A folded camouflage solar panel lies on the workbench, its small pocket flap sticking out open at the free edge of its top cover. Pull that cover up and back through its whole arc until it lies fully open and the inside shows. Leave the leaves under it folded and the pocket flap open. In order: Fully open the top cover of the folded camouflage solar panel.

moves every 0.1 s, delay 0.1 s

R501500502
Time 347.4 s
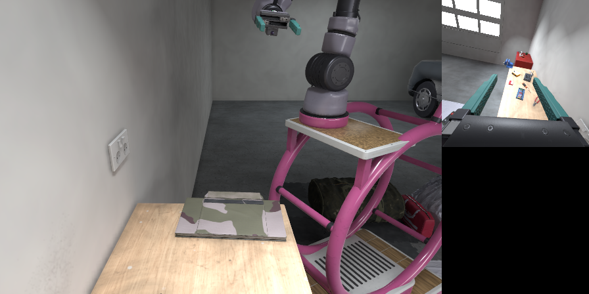C522 R539506451499521402401490499080e616434534

R499503503500500501500
R495508505500499503500
R490515507501499506500
R485522509502498508500
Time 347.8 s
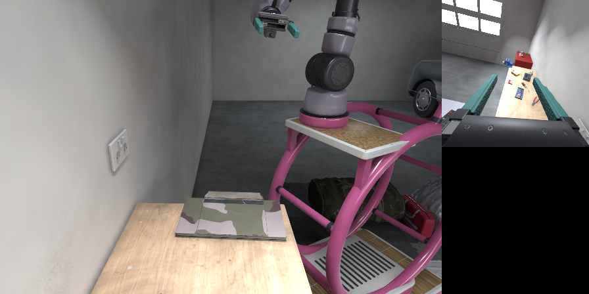C522 R537508452499521402401487498080e614434534

R479530512502497511500
R474537514503496514500
R472541516503497516500
R472543516503496516500
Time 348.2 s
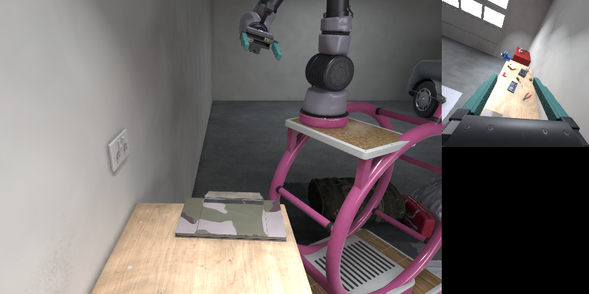C522 R527522456499525403405469493080e596433528

R472544515504496516500
R472544515504496517500
R472544515504496517500
R472545514503497516494
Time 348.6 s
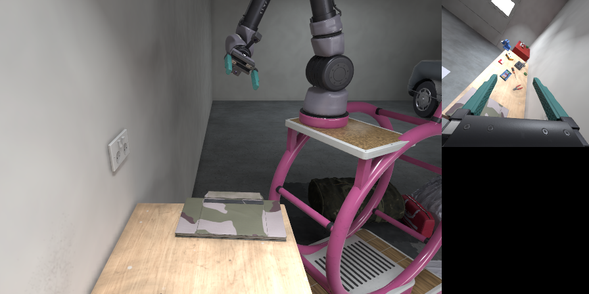C522 R515541462498529404416447485080e569438522

R473545513503497516500
R474545513504496517482
R475545513504496517500
R475546512504496516472
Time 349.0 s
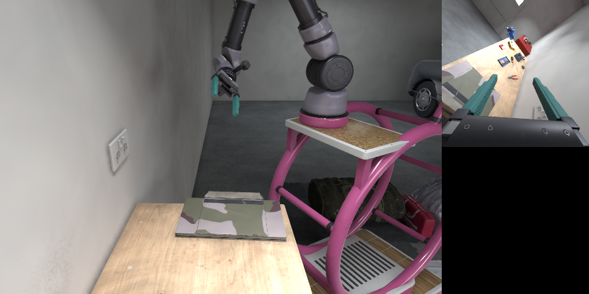C522 R503561467496533406433429478066e545448520

R476547512504497516500
R477548511503497516489
R478548510503496517500
R478548510504496517490
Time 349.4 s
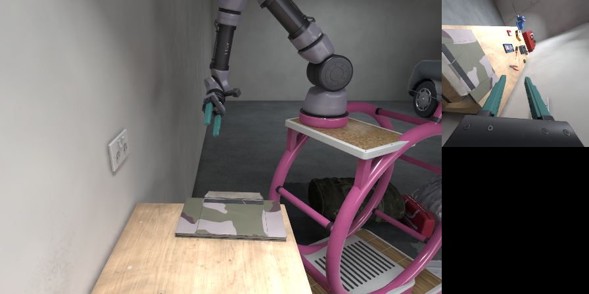C522 R492581472493536407453417471041e526463522

R481549508504497516500
R482550507504497516500
R484550506504497516500
R486551504503497516500
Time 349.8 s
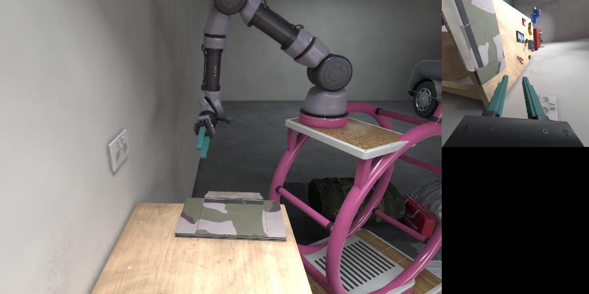C522 R483603474489539409477410464031e510480525

R490547502503497514500
R494540500503497511500
R497529499502499507500e487529493
R499520500501500503500
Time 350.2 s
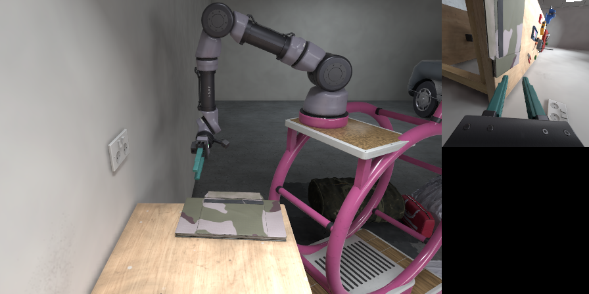C522 R479622474486540410496409460031e500498527

R500510501
hold
R501501501
hold
hold
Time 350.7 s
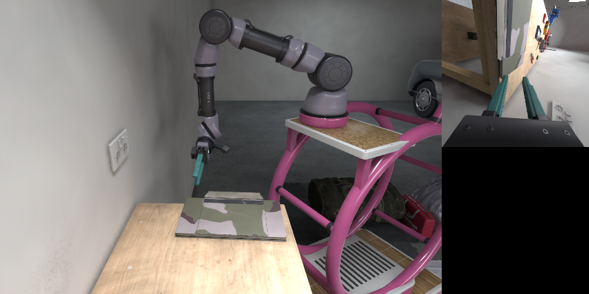C522 R479626474485541410497409459031e498503526

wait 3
R501500503
hold
hold
R501501501
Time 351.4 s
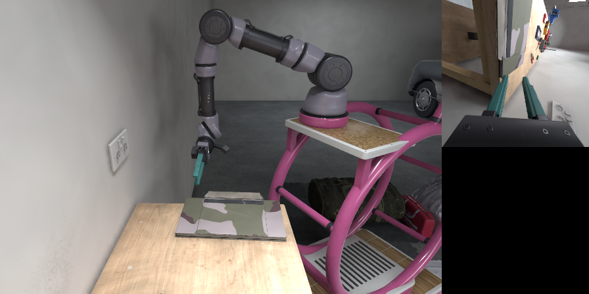C522 R479626475485541410497409459031e498503526

R500505500
R500511498
R500517496
R499521494
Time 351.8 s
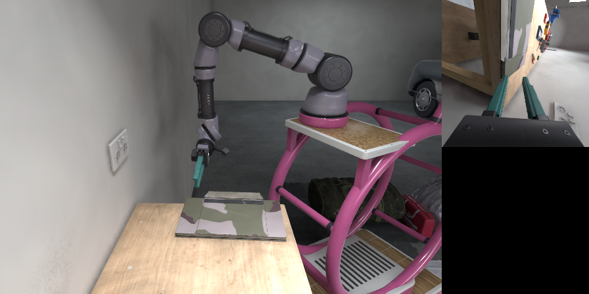C522 R479629474485541410497409459031e497505526

R498520493
R499515493
R500509494
R500504494
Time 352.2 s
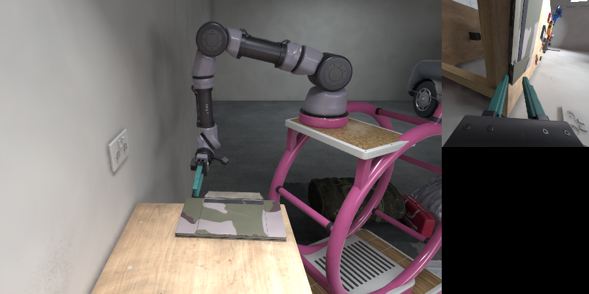C522 R479636470485541410497409459031e495513524

R500502493
R500500493
R500497493
R500494493
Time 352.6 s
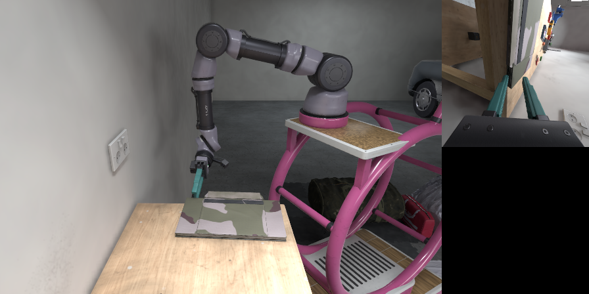C522 R478637467485541410497409459031e495514522

R500492494
R500491494
R500490496
R500487497
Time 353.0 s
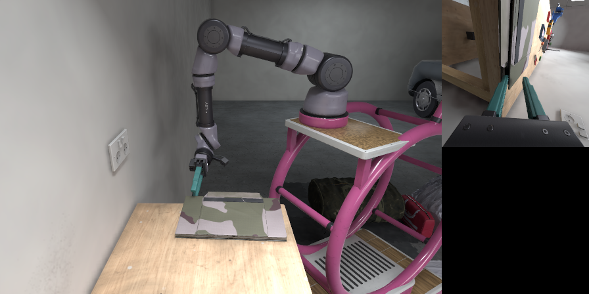C522 R478633465485541410497409459031e496510520

R500480496501500500500
R500472493503501501500
R500468490508503501500
R500467487512505502500
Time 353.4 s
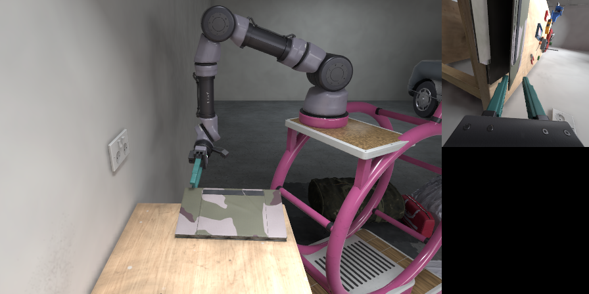C522 R478623462484545412497411455031e500501517

R500469485514506502500
R499474485515506503500
R499478484517505503500
R499481483517505503500
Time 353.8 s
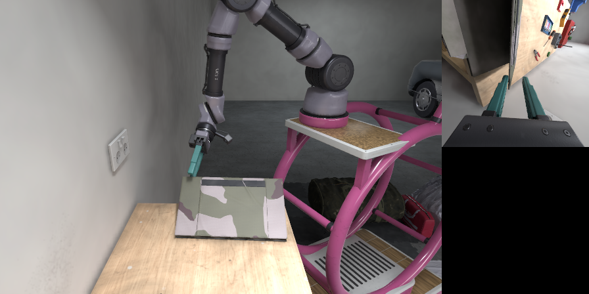C522 R477611455475562425496422437031e515479501

R499482482517505504500
R499484481517504504500
R499485479517504503500
R498487478518503503500
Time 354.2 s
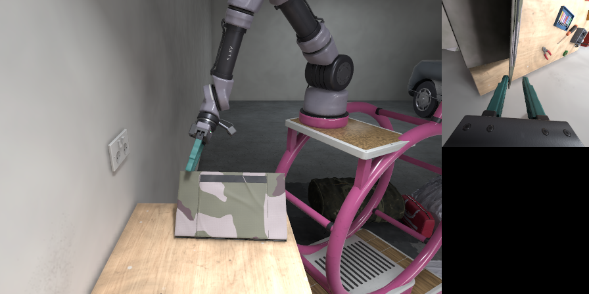C522 R477603446467577445495440420031e534465487

R499491475518502502500
R499496474517502501500
R498500477516501501500
R498500482513500501469e469508526
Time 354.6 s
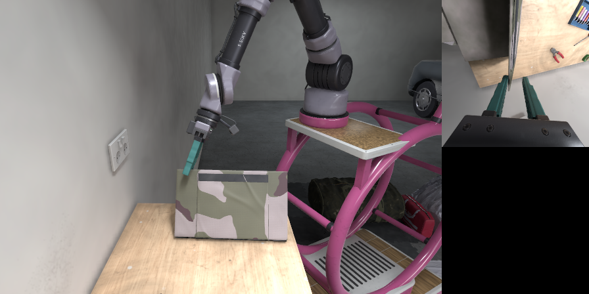C522 R477600435464588468493463407031e546461479

R497498488508500500500e467509527
R498498494504500500500e478509515
R501500498502500500500e487508504
Re492506500
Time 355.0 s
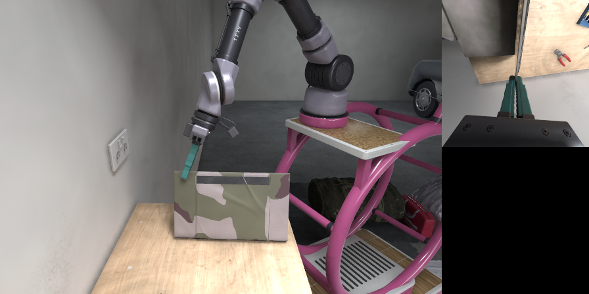C522 R475599430464591478494474404003e537462488

R502501501
hold
hold
R501501500501501500500
R501500497503501500500
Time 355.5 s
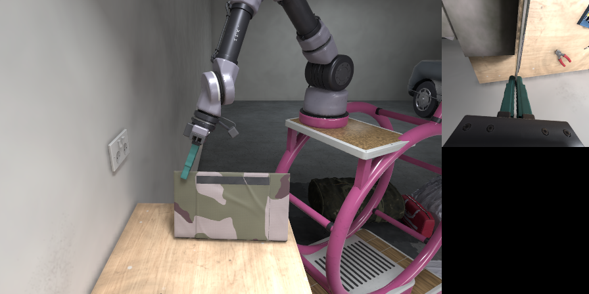C522 R475599430464591478494475404003e537462489

R500499492507501499500
R500499486510501499500
R500499481513501500500
R500500477516500500512
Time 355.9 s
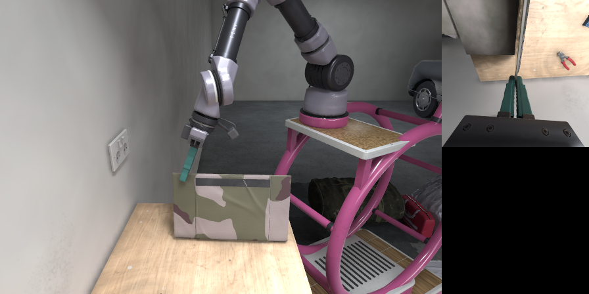C522 R475598425465593490493487401003e533465489

R500502475517500499500
R500504475517501499515
R500505475517501500500
R501507475517500500524
